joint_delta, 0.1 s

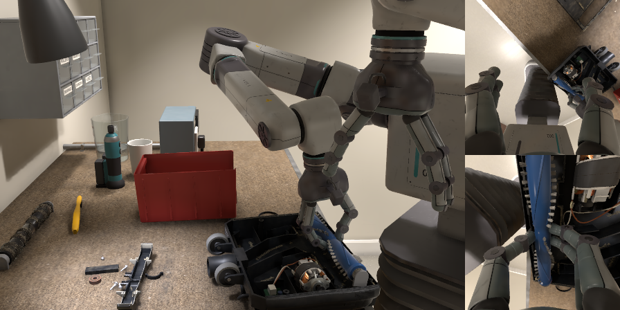R joints -46 119 51 133 -71 72 -83, 315 -177 70, -14 12 -98, 80 -57 -18, 20, tips 0 -19 144, 12 17 146, -12 19 147. L joints 116 17 -81 79 -75 107 -24, 490 -13 281, 0 0 -100, 0 -100 0, 126, tips 0 75 145, 12 -74 147, -12 -74 147. Torso joints 233. Camera 1005 203 486, -70 -64 -31, -68 74 0

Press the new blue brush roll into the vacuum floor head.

R500500500502499499502486t500527487i500478490m500475489
